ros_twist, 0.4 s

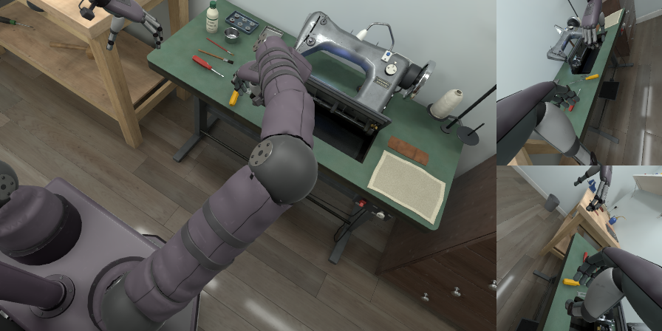R 675 -57 925, 19 1 -98, 17 98 5, 37, tips 15 16 140, 21 67 140, 4 68 140, -13 69 136, -27 73 120. L 579 293 980, 0 4 -100, -76 65 3, 114, tips 15 25 137, 21 -109 140, 4 -110 141, -13 -110 136, -28 -109 119. Camera 80 -315 1646, 47 16 -87, 53 -84 14

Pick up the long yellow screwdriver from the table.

right_twist: {linear: {x: 0.117, y: 0.127, z: -0.123}, angular: {x: 0.02, y: -0.14, z: 0.70}}
right_gripper: {position: 0.039}
right_thumb: {thumb_x: 0.000, thumb_y: 0.000, thumb_z: 0.000}
right_index: {index_x: 0.000, index_y: 0.000, index_z: 0.000}
right_middle: {middle_x: 0.000, middle_y: 0.000, middle_z: 0.000}
right_ring: {ring_x: 0.000, ring_y: 0.000, ring_z: 0.000}
right_little: {little_x: 0.000, little_y: 0.000, little_z: 0.000}
left_twist: {linear: {x: -0.104, y: 0.151, z: 0.077}, angular: {x: -0.07, y: -0.02, z: 0.36}}
left_gripper: {position: 0.114}
left_thumb: {thumb_x: 0.000, thumb_y: 0.000, thumb_z: 0.000}
left_index: {index_x: 0.000, index_y: 0.000, index_z: 0.000}
left_middle: {middle_x: 0.000, middle_y: 0.000, middle_z: 0.000}
left_ring: {ring_x: 0.000, ring_y: 0.000, ring_z: 0.000}
left_little: {little_x: 0.000, little_y: 0.000, little_z: 0.000}
